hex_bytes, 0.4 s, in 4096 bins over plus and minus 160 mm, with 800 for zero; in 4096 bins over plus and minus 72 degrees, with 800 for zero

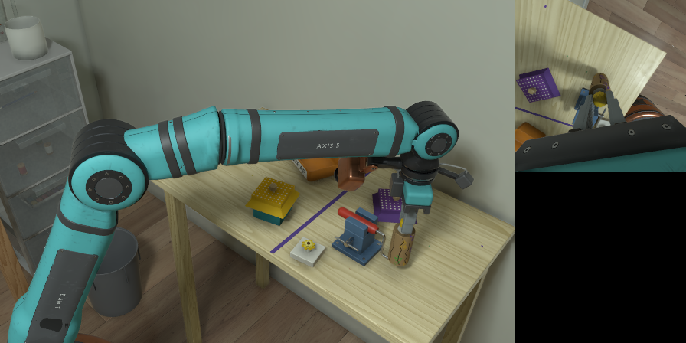R 297 757 786, 0 100 0, -10 0 -99, 23. Camera 902, 0 62 78, 100 1 0

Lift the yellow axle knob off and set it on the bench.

7E98A57027F17FF813DE5
